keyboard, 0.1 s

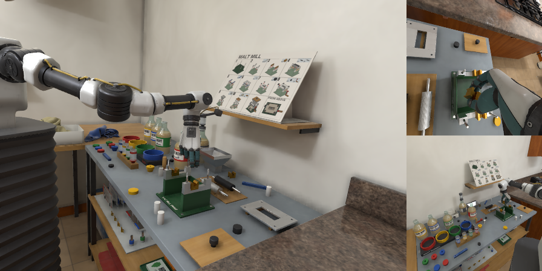R -8 310 927, 5 95 32, 2 32 -95, 18, tips 15 31 125, 24 63 126, 7 64 125, -10 43 56, -22 42 51. Base. Camera 471, 2 22 98, 100 -8 0

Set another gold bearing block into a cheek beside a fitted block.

> d6 f2 s13 k4 q5 x15
